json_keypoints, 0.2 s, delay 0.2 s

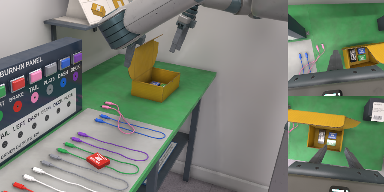R 550 -234 203, 22 12 -97, 17 -98 -8, 73. L 608 69 182, 30 -16 -94, 16 -96 22, 0. Base. Camera -193 1144 629, 50 -77 -40, -82 -57 7
{"right": {"points": [522.9, -248.8, 318.8, 541.8, -188.8, 206.6, 557.6, -280.0, 198.9]}, "left": {"points": [572.1, 87.9, 295.0, 609.7, 59.0, 184.3, 606.4, 78.2, 180.0]}, "base": [0.0, 0.0, 0.000]}

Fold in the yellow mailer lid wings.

{"right": {"points": [533.3, -298.7, 316.2, 553.9, -232.0, 208.1, 569.1, -322.6, 194.9]}, "left": {"points": [590.6, 90.0, 303.5, 629.7, 56.0, 194.8, 626.4, 76.1, 189.3]}}
